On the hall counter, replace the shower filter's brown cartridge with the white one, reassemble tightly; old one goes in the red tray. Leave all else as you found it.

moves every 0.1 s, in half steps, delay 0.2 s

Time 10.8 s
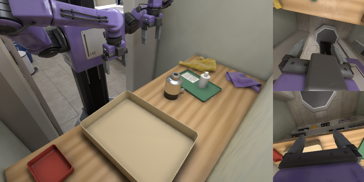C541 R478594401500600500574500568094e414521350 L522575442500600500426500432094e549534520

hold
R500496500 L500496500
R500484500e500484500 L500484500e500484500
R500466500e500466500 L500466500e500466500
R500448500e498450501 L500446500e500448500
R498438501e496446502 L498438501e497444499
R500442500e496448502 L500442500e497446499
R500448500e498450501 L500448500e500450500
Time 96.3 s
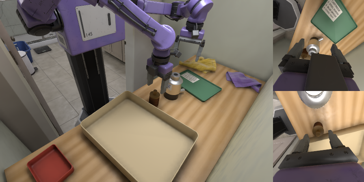C541 R525599371500600500567500426065e452502372 L562581408499600500591501459094e564546489

R498560501e519532498
R500536500
hold
hold
hold
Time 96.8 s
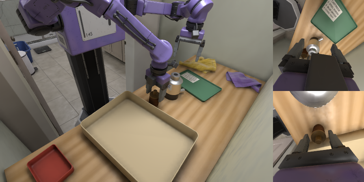C541 R524612372500600500567500426065e456508372 L562581408499600500591501459094e564546489

R498500501500500500460
R500500500500500500460
R500498500500500500460
R500498500500500500490
R500488500500502500490
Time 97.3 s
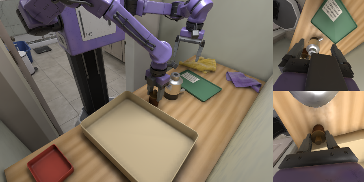C541 R524612372500600500567500426047e456508372 L562581408499600500591501459094e564546489

R500464500500506500490
R496432497500510500500
R490402494500514500500
R476392482500518500500e455436503
R457396465500520500500e439432498
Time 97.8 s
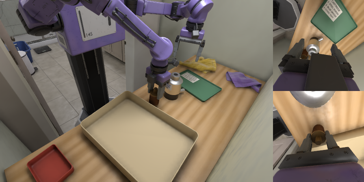C541 R524607371500600500565500424047e455505372 L562581408499600500591501459094e564546489

R434414445501522502500e428436488
R417436431501522502500e419444479
R405458421501522502500e416454473
R400476419501522502500e417464470
R396488416501522502500e420472471
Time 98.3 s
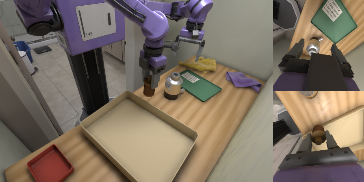C541 R514587363500600500553500416047e441491370 L562581408499600500591501459094e564546489

R396498416501522502500e423480472
R396504416500522500500e425486473
R396510416498522501500e428492474
R396516416498522501500e432496477
R396520416499522503500e438502476
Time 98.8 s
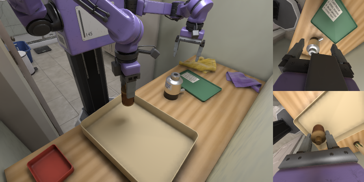C541 R492584345500600500539500408047e423485364 L562581408499600500591501459094e564546489

R399524417501522502500e441506477
R399524417501522502500e443508478
R400528419500522500500e447512476
R400530419498520501500e449516477
R402532418498520501500e453520476
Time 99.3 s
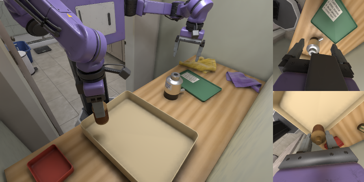C541 R470588327500600501523501403047e409485359 L562581408499600500591501459094e564546489

R402536418498522501500e458524476
R402538420500522500500e459526475
R403540422500522500500
R411540429501520502500
R431536442498516501500
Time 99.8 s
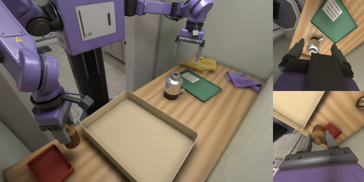C541 R449595309500600500507500400047e398490353 L562581408499600500591501459094e564546489

R453528460498510501500
R475516481498506501500
hold
hold
hold
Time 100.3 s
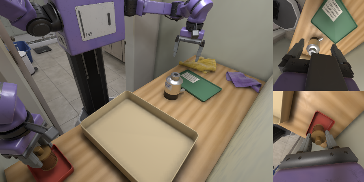C541 R434603298500600500496500400047e392496349 L562581408499600500591501459094e564546489

hold
R500520500
R500538500
R500550500
R502542499e515518484
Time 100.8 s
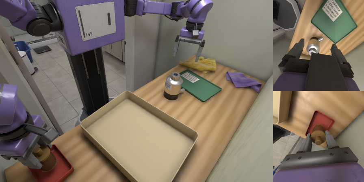C541 R434604298500600500495500400047e393496348 L562581408499600500591501459094e564546489

hold
R501510502
hold
hold
hold
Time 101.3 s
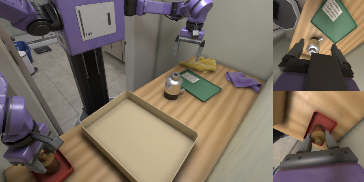C541 R434611297500600500495500400047e395500345 L562581408499600500591501459094e564546489

R500500500500500500534
hold
hold
hold
R500496500
R500476500
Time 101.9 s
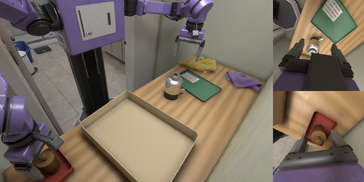C541 R434611298500600500495500400081e395500345 L562581408499600500591501459094e564546489

R500448500
R500414500
R500396500e481454540
R500402500e486458540
R498424501
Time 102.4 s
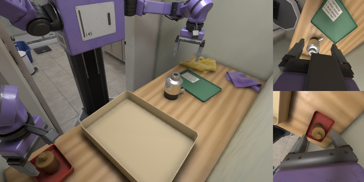C541 R434604298500600500495500400081e393496348 L562581408499600500591501459094e564546489

R500456500
R500480500
hold
hold
hold
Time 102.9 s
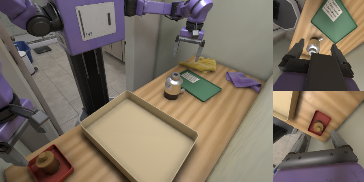C541 R434589298500600500495500400081e390490354 L562581408499600500591501459094e564546489

hold
hold
hold
hold
hold
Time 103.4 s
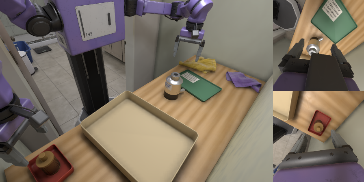C541 R434589298500600500495500400081e390490354 L562581408499600500591501459094e564546489

hold
hold
hold
hold
hold
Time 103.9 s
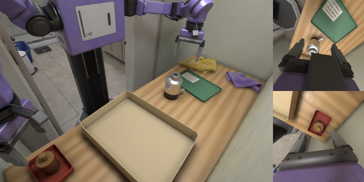C541 R434589298500600500495500400081e390490354 L562581408499600500591501459094e564546489

done
